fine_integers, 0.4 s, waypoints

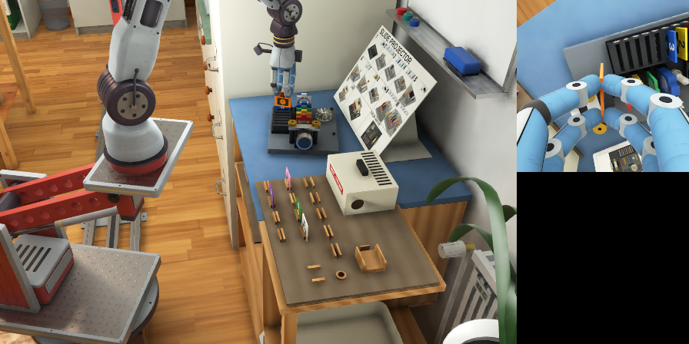R 653 276 185, 1 0 -100, 14 99 0, 0, tips 19 -8 146, 18 7 147, -18 7 147, -18 -8 147. Base. Camera 821 -1081 924, -14 78 -61, 99 17 -1
65270,27551,18500,2196,31258,-22,0,1870,-826,14631,1842,665,14658,-1842,662,14704,-1842,-792,14685,0,0,0

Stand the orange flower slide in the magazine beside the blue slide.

64049,36906,16773,-1507,31362,128,0,1871,-407,14467,1842,-79,14306,-1842,-326,14263,-1842,225,14235,-3,-1,5
